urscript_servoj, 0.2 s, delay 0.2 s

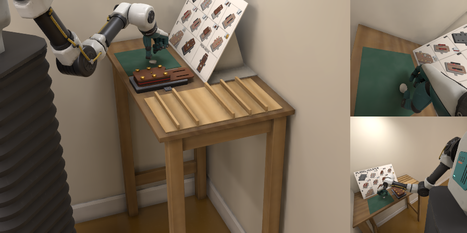R joints 23 4 82 7 -68 -5, 571 -251 23, 0 0 -100, 100 7 0, 15, tips 17 25 106, 17 68 108, 6 43 74, -10 40 66, -21 39 59. Torso joints 438. Base. Camera -1104 -1148 851, 78 38 -50, 42 -91 -4
servoj([0.4029, 0.0697, 1.4313, 0.1153, -1.1923, -0.0850])
rq_move(215)
set_thumb([0.017, 0.025, 0.106])
set_index([0.017, 0.068, 0.108])
set_middle([0.006, 0.043, 0.074])
set_ring([-0.010, 0.040, 0.066])
set_little([-0.021, 0.039, 0.059])
set_torso([0.438])
set_base([0.000, 0.000, 0.0000])

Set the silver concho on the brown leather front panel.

servoj([0.3992, 0.0685, 1.4219, 0.1106, -1.1778, -0.0844])
rq_move(209)
set_index([0.017, 0.070, 0.107])
set_middle([0.006, 0.044, 0.075])
set_ring([-0.010, 0.040, 0.067])
set_base([0.000, 0.000, 0.0001])
